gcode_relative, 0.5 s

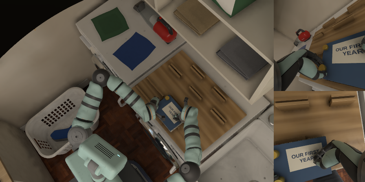R 553 63 911, -42 67 -62, 33 -53 -78, 0, tips 13 32 103, 18 40 105, 4 36 103. L 512 178 914, 0 0 -100, -75 -66 0, 21, tips 13 -22 105, 20 -55 105, 6 -57 105. Base. Camera 276 -300 2485, 12 37 -92, 79 -60 -13

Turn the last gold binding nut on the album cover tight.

T1 G91 G1 X-0.3 Y0.8 Z0.1
T2 G91 G1 X-0.7 Y0.2 Z0.1 A-0.2 B0.0 C-57.1 S2.6
T2 M100 (thumb) 0.6 -11.2 -3.7
T2 M100 (index) -0.9 4.5 -1.7
T2 M100 (middle) -1.0 4.6 -2.5
